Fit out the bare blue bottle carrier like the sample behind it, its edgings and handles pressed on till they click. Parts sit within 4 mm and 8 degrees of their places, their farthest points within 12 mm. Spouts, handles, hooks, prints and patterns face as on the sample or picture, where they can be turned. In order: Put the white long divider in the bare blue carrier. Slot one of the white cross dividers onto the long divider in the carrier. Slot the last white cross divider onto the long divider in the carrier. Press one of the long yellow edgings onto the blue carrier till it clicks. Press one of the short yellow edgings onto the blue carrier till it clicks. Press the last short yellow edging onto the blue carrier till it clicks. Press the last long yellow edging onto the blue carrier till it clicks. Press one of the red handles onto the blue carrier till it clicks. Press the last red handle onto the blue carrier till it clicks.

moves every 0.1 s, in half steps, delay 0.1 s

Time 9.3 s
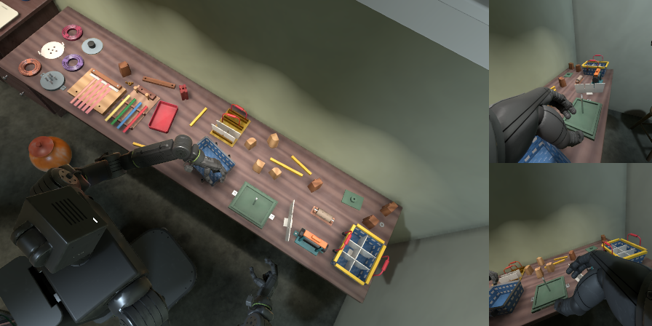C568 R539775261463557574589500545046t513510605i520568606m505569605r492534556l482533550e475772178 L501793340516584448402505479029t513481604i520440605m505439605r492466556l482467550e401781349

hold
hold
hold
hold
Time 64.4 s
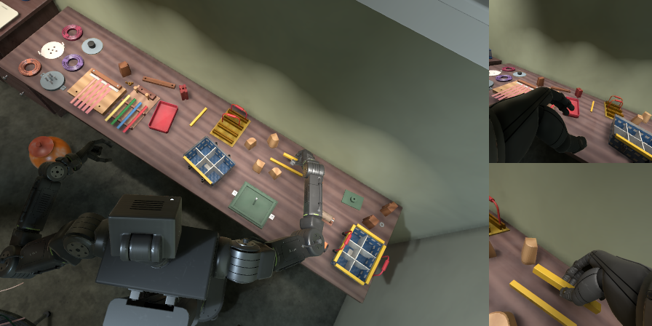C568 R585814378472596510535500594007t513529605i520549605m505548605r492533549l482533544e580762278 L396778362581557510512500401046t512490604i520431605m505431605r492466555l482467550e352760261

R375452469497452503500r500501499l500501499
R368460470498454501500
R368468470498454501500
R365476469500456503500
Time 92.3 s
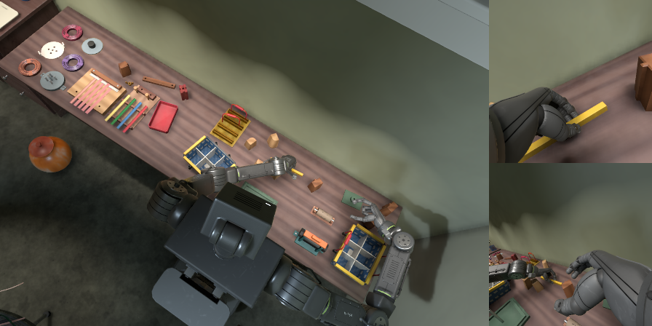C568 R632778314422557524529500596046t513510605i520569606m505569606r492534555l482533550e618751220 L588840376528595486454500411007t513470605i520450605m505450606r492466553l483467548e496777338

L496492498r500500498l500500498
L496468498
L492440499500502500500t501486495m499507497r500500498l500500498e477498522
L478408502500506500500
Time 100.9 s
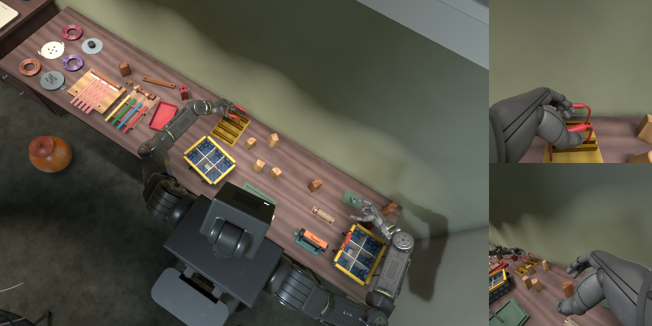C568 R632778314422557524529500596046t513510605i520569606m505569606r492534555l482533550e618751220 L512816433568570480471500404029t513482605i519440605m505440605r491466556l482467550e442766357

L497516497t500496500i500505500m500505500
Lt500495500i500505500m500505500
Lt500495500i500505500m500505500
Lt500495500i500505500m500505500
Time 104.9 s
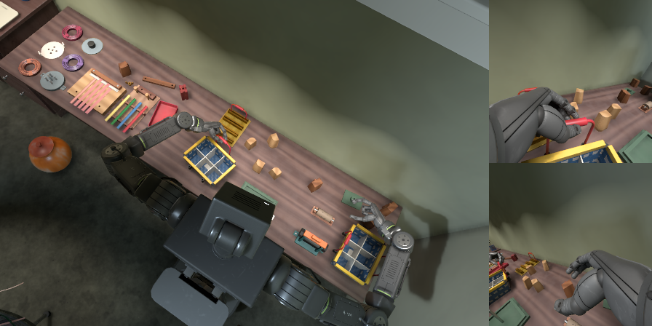C568 R632778314422557524529500596046t513510605i520569606m505569606r492534555l482533550e618751220 L504802392556565449434497425006t513471604i520452606m504453605r491464547l482465543e414755346

L499500498
hold
hold
L498500501500502497500
L498500501501506494500
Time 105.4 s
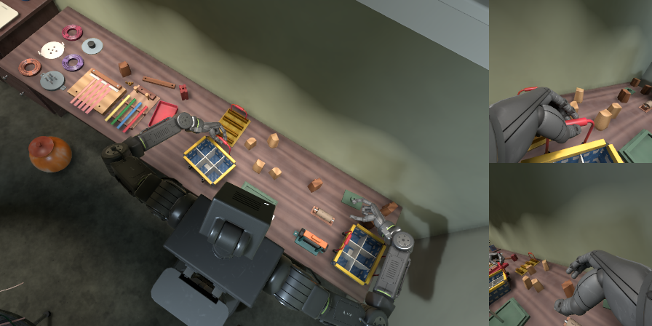C568 R632778314422557524529500596046t513510605i520569606m505569606r492534555l482533550e618751220 L504802392556565449434497425006t513471604i519452606m504453605r491464547l482465543e414755346

hold
hold
hold
hold
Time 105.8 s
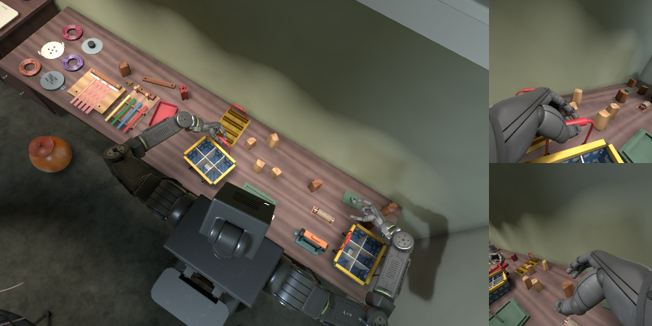C568 R632778314422557524529500596046t513510605i520569606m505569606r492534555l482533550e618751220 L504802393556564447432499426006t513472604i519452606m504453605r491464547l482465543e415757345

L499500498502502496500
L499500498502504493500
L499500498502504493500
Lt502481493
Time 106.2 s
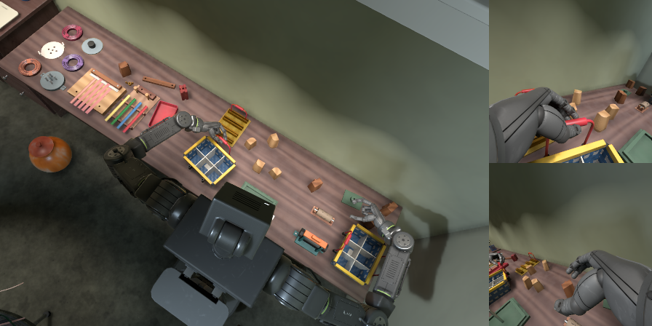C568 R632778314422557524529500596046t513510605i520569606m505569606r492534555l482533550e618751220 L504802393557562447431502428006t513472604i519452606m504453605r491464547l482465543e415758345

hold
hold
hold
L499502498
L499508498
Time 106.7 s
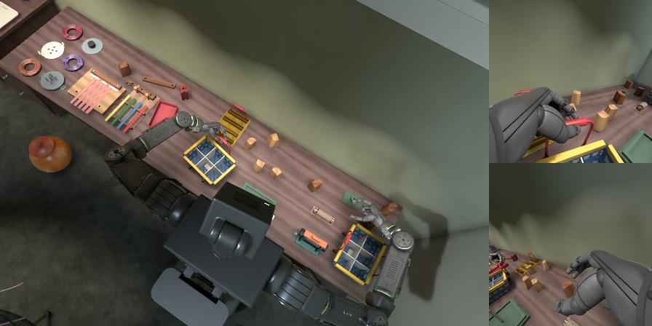C568 R632778314422557524529500596046t513510605i520569606m505569606r492534555l482533550e618751220 L504802393557562447431502428006t513472604i519452606m504453605r491464547l482465543e416758345

L499512498
L499510498
L499506498
hold
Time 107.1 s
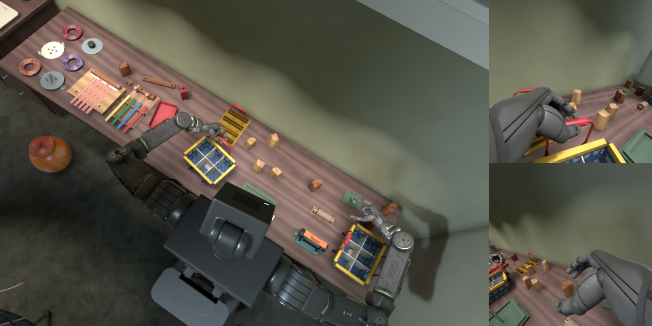C568 R632778314422557524529500596046t513510605i520569606m505569606r492534555l482533550e618751220 L504804393557562447431502428006t513472604i519452606m504453605r491464547l482465543e416759344

hold
hold
L497508497t502477490i498514494m500509495
L496518495500498500500t504468484i497518491m500513492
L495526494t504467483i497519491m500514492
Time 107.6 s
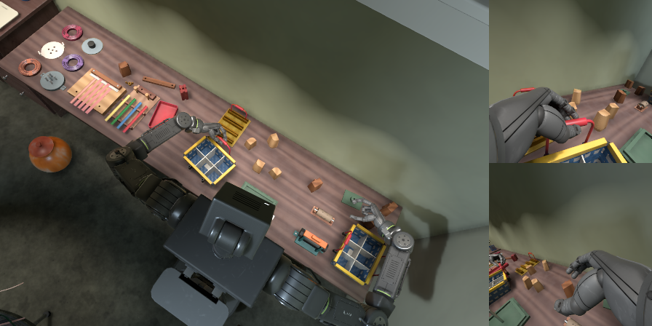C568 R632778314422557524529500596046t513510605i520569606m505569606r492534555l482533550e618751220 L504805393557562447431502428006t513471604i520452606m504453605r491464547l482465543e417760344

L495528494t505467482i496520490m500514492
L496528495
L497528497
L497526497500500503500
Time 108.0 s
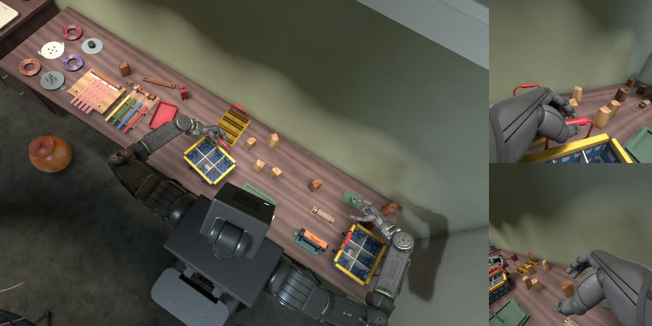C568 R632778314422557524529500596046t513510605i520569606m505569606r492534555l482533550e618751220 L504808392558562447432503427005t514470604i519451606m504454604r491464547l482465543e418762343

L496520498t502470484i496523489m500512493
L497508497500500503500t502470483i496521491m499513492
L496500495
L496498495m501509495
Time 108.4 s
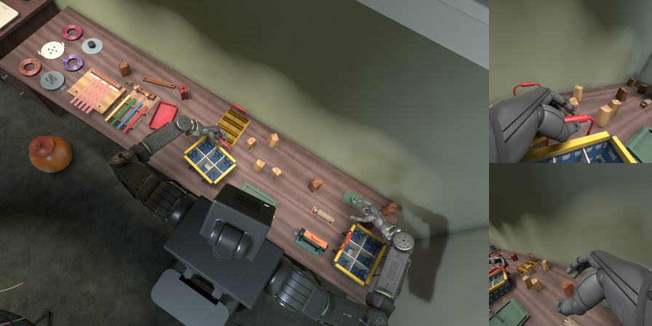C568 R632778314422557524529500596046t513510605i520569606m505569606r492534555l482533550e618751221 L503810392558562448432502427001t516467603i522448606m504459602r491464547l482465543e418763343

hold
Lm498511493
hold
hold
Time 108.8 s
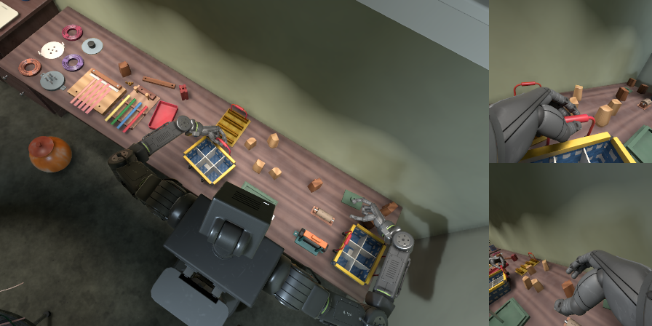C568 R632778314422557524529500596046t513510605i520569606m505569606r492534555l482533550e618751220 L503809392558562447432502427002t517468603i524449606m506458604r491464547l482465543e417762343

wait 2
L499498498500500500500t500484493i496511496m499506496
L499496498t500499500i500501500m500501500
Lt500501500i500499500m500499500
Lt500501500i500498500m500499500
L499496498t499501499m500498499
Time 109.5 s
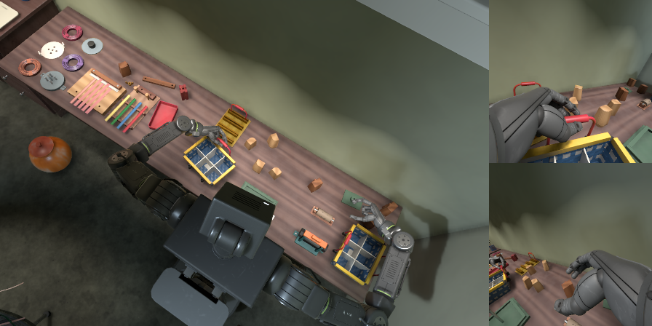C568 R632778314422557524529500596046t513510605i520569606m505569606r492534555l482533550e618751220 L503809392558562447432501427006t517470604i524447607m506456604r491464547l482465543e417762343

L499490498t499502499i500498499m500497499
L499466498t497509500i500493499m500487500r500501503l500502502
L500442500t497514501i498488498m500479500l500501502
L501430504504494499500t497515501i497488499m500478500r500501506l501502504
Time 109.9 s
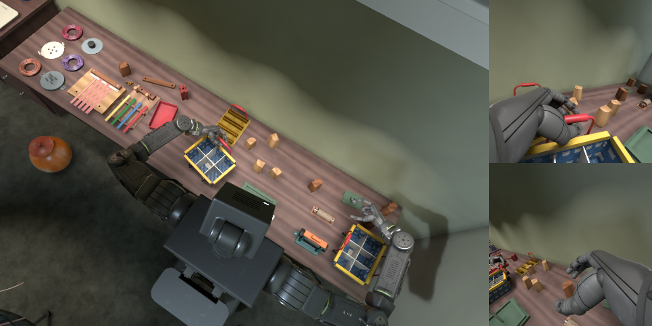C568 R632778314422557524529500596046t513510605i520569606m505569606r492534555l482533550e618751220 L503806392558562447432502427016t516475603i524442606m505449604r491465548l481466544e416760343

L504436515510488499500t498510501i497493500m499479499r500501504
L514458545517480502500i498498501m499489500r500500503l500500502e496476517
L526480578523474502500m500500501r500500502l500500501e520496527
L535496604524470501500t499500500i499501500m500507502l500500501
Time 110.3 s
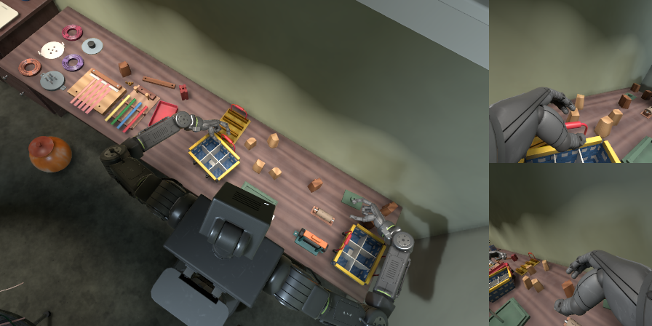C568 R632778314422557524529500596046t513510605i520569606m505569606r492534555l482533550e618751220 L505797397561566456438506422045t513487604i521433606m505426604r491466553l482467547e414755346

L539504616524472501500r500500502l500500501
L543508620521474501500l500500501
L543512620523474502500l501500501
L543516620523474502500r500501501l501500501
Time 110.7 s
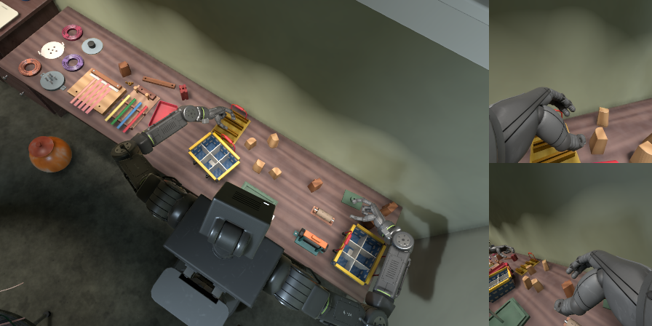C568 R632778314422557524529500596046t513510605i520569606m505569606r492534555l482533550e618751220 L512798417566570475450516415040t513487604i520434605m505434605r491466555l481467549e426761352

L540522617523472502500
L538532609523472502500l500500501
L534540594524470504500
L525542565521474503500
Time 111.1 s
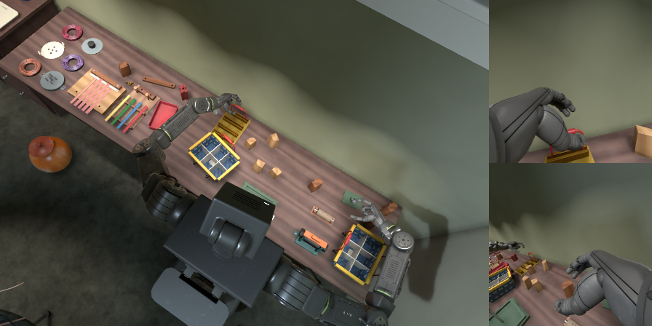C568 R632778314422557524529500596046t513510605i520569606m505569606r492534555l482533550e618751220 L519802437568573494463527411040t513487604i520434605m505434605r491466556l482467550e443766358

L514538535518478503500
L506526513
L500514503507492502500
hold
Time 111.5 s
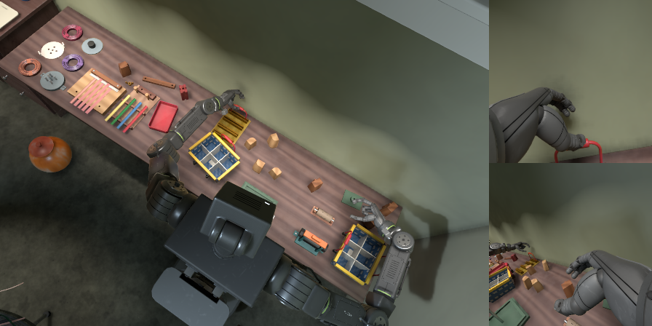C568 R632778314422557524529500596046t513510605i520569606m505569606r492534555l482533550e618751220 L522807444567574508473535410040t513487604i520434605m505434605r491467556l482467550e449768357

hold
L499500498500500500500
hold
hold
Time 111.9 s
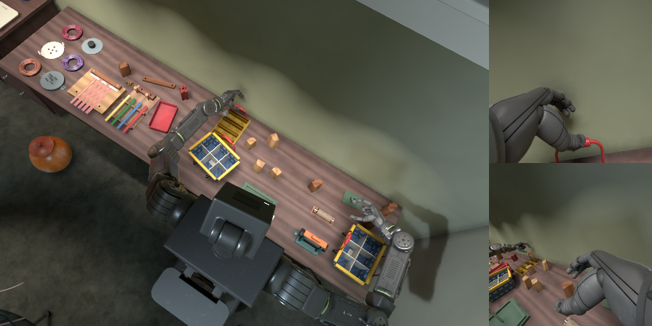C568 R632778314422557524529500596046t513510605i520569606m505569606r492534555l482533550e618751220 L522808444567574510474536410040t513487604i520434605m505434605r491467556l482467550e449768357

hold
L499524498t500495500i500505500m500505500
L497548500
L499560498i500505500m500505500
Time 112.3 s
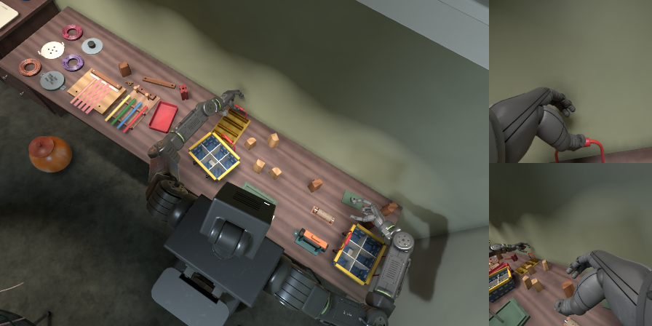C568 R632778314422557524529500596046t513510605i520569606m505569606r492534555l482533550e618751220 L522810445567574509474535410036t513485604i520436605m505436605r491467556l482467550e452770357

L499552498t500496500i500505500m500505500
L499534496t500496500i500505500m500505500
Lt500496500i500505500m500505500
Lt500496500i500505500m500505500
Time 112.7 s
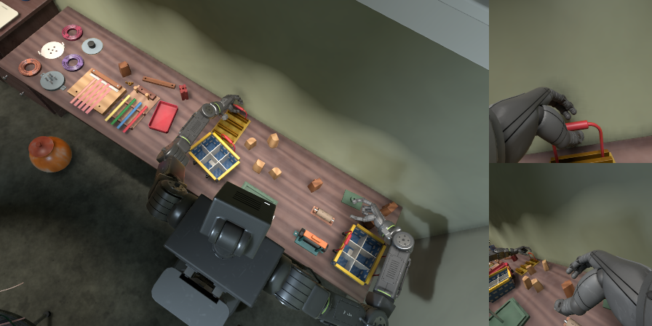C568 R632778314422557524529500596046t513510605i520569606m505569606r492534555l482533550e618751220 L522818444567574509473535410025t513480604i520443605m505442605r491467556l482467550e457772355

Lt500496500i500505500m500505500
Lt500496500i500505500m500505500
Lt500496500i500505500m500506500
Lt500496500i500505500m500506500
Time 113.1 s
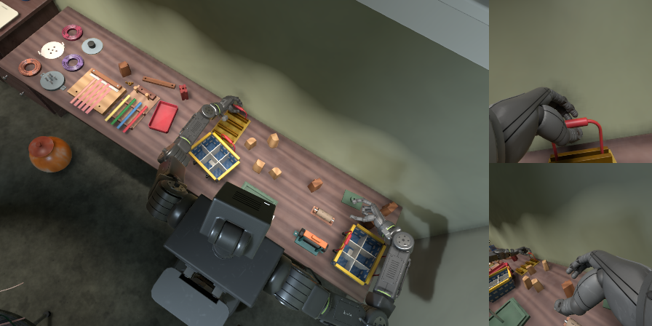C568 R632778314422557524529500596046t513510605i520569606m505569606r492534555l482533550e618751220 L522819444567574509474535410015t513476605i520448605m505448606r491467556l482467550e457772355

Lt500495500i500506500m500506500
L499498498t499500500i500506500m500501499
Li500506500
Lt501491497i499503498m500506497r500500499
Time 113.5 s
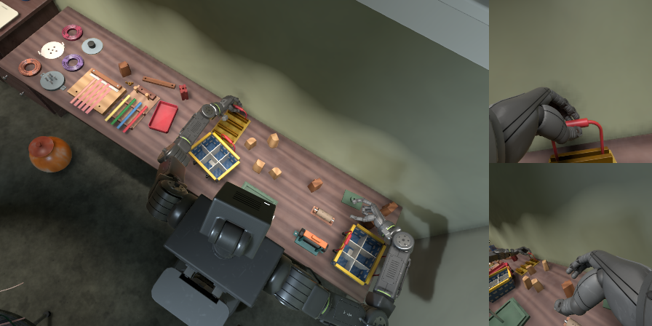C568 R632778314422557524529500596046t513510605i520569606m505569606r492534555l482533550e618751220 L522818444567574510474535410011t513475605i521454606m505451606r491467556l482467550e458772355

Lt502482495i498505497m500509497r500500498l501500498
Lt502482495i498505497r500500497
Lt502484495i498506497
L497482500i498508497m499509496r500500498l501500498
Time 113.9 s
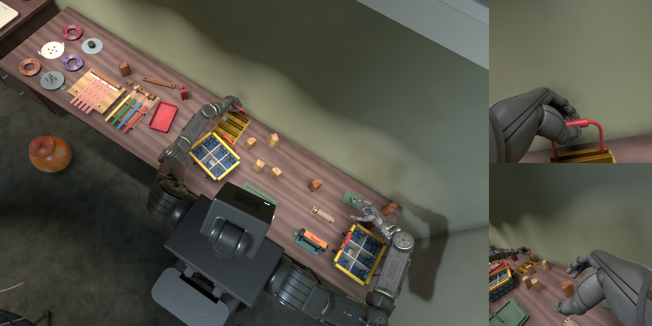C568 R632778314422557524529500596046t513510605i520569606m505569606r492534555l482533550e618751220 L522819444567574509474535410008t513473605i520453606m505452606r491467554l482467548e458772355

L497454500t502485495r500500498
L493420495502500499500t502484495r500500498l500500498e433470514
L491394486500504497500r500500498l500500498e412454519
L483382470499508493500t502482493i498509496m500510495r500500498e399446514
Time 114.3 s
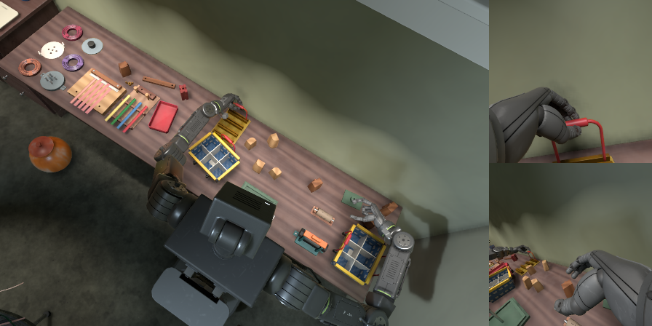C568 R632778314422557524529500596046t513510605i520569606m505569606r492534555l482533550e618751220 L521810445567574510474536410008t513473605i520453606m505452606r492467551l482467546e448768357

L473380452495512488500t502480492i498510495r500500498l500500498
L462388433494514484500r500499498
L452400418493516482500i498510496l500499498
L443416404493516482500r500499499
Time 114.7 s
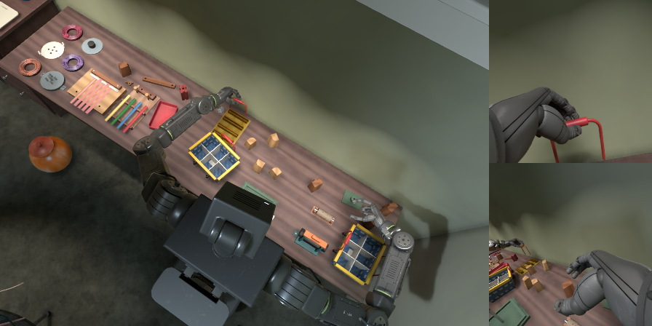C568 R632778314422557524529500596046t513510605i520569606m505569606r492534555l482533550e618751220 L517791437572570505471536411007t513473604i520453605m506453606r492466549l482467544e430760356

L439428395493514482500
L436442389493514482500
L436452386494514487500i498511496r500499499l500499500
L434462383497512490500
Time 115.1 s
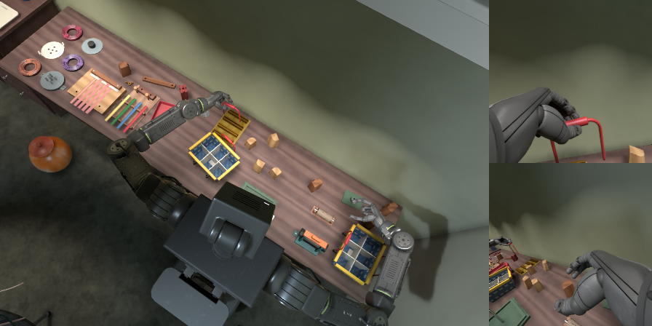C568 R632778314422557524529500596046t513510605i520569606m505569606r492534555l482533550e618751220 L507780419578562496468535412007t514473604i520453605m506453606r492466548l482466543e412752346

L434472380498510494500
L431482380499508498500
L430490379501508502500
L429498380502506506500t501480493r500499499e452498368
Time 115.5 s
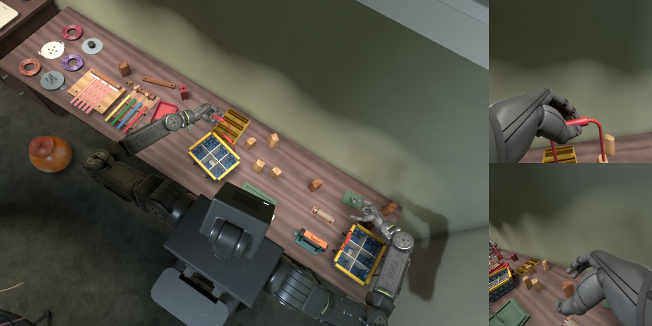C568 R632778314422557524529500596046t513510605i520569606m505569606r492534555l482533550e618751220 L496775399580560491464535413007t514473604i521453606m506453606r492465548l482465543e399748329

L429508380505504509500
L430520381506502513500e483516345
L431532383507502518500e508540329
L435548390508502519500e537560326
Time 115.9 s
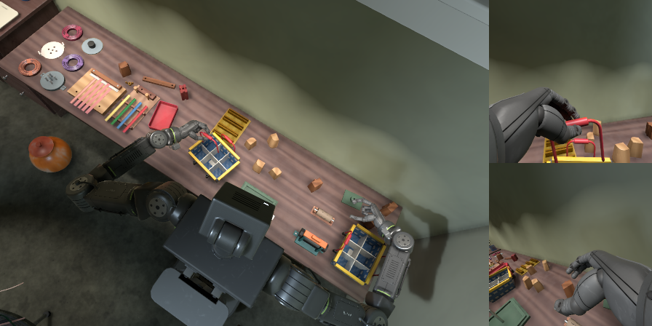C568 R632778314422557524529500596046t513510605i520569606m505569606r492534555l482533550e618751221 L485777379576564491461535415007t513473605i521453605m506453606r492464547l482465543e395751303

L443564404508502519500e563570338
L455572428507502515500e576572369
L472572453503504510500e567558415
L484558474502504506500
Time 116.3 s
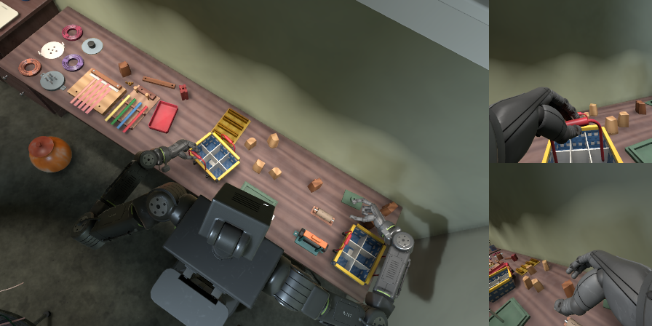C568 R632778314422557524529500596046t513510605i520569606m505569606r492534555l482533550e618751221 L476787364569572494457535417007t513473605i521453605m506453606r492464547l482465543e406762280

hold
L495514497
hold
hold
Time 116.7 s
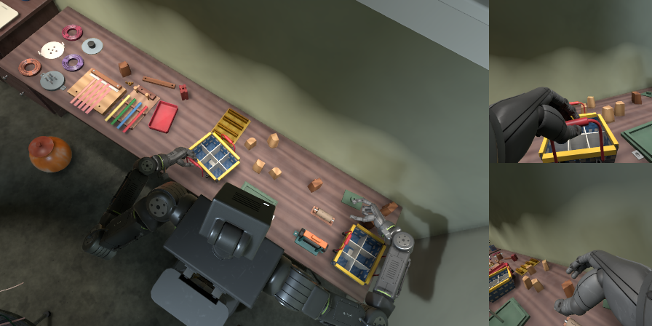C568 R632778314422557524529500596046t513510605i520569606m505569606r492534555l482533550e618751221 L474793362568573494455535418007t513473605i521453605m506453606r492464547l482465543e409764277

hold
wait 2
L496500501
hold
hold
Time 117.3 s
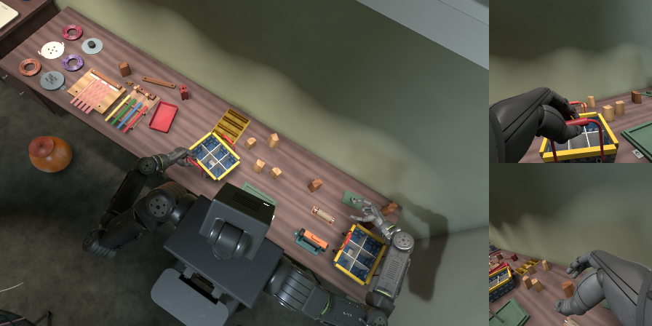C568 R632778314422557524529500596046t513510605i520569606m505569606r492534555l482533550e618751221 L474793362568573494455535418007t513473605i521453605m506453606r492464547l482465543e409764278

L498500501
hold
hold
hold
L509498511502508499500
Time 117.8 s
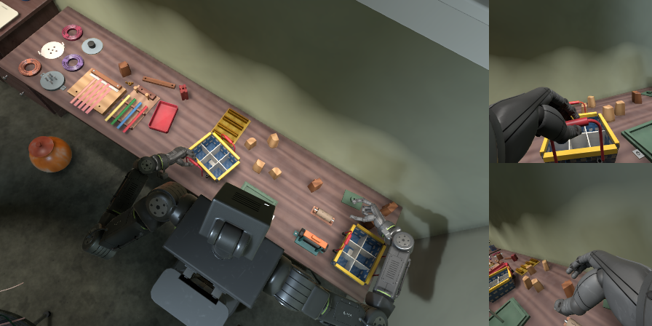C568 R632778314422557524529500596046t513510605i520569606m505569606r492534555l482533550e618751221 L474793362568573494455535418007t513473605i521453605m506453606r492464547l482465543e409764278

L519498523502516499500
L526498531503522497500
L524500529503520497500
L515500518
